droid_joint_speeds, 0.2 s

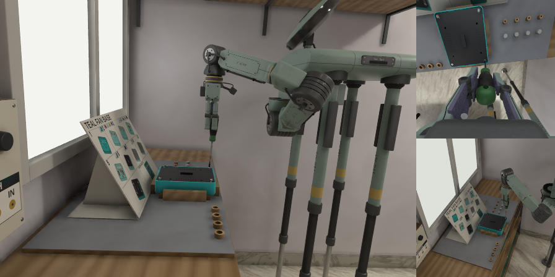R joints -91 110 59 121 56 104 146, 534 130 1006, 0 0 -100, -12 -99 0, 31. Torso joints 587. Base. Camera 600 1152 1144, -5 -98 -19, -100 4 6

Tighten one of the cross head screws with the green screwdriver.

[-0.06, 0.09, 0.03, 0.01, 0.00, -0.09, -2.17, 0.81, -0.001, 0.000, 0.000, 0.00]
